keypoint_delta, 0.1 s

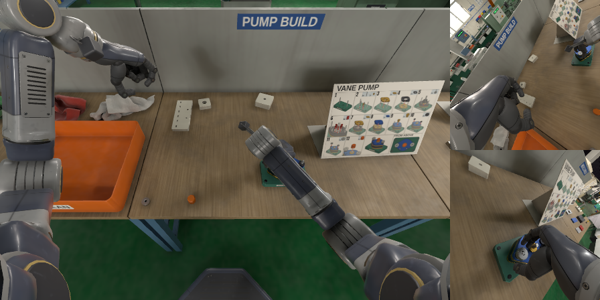R 178 607 404, 0 100 -1, 79 0 61, 45, tips 18 16 124, 24 76 125, 7 77 125, -10 40 64, -21 39 58. L -217 324 433, 1 100 1, -64 1 -77, 17, tips 17 -24 107, 17 -70 108, 6 -44 75, -10 -40 66, -21 -39 59. Base. Head 0 53. Camera 706, 0 80 60, 100 0 0

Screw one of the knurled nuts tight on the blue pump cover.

R501501501494499495504499504t495497500i499501500m500501500r500500502l500500501 L501500501503500503497500497t500500500i500500500m500500500r500500499l500500499
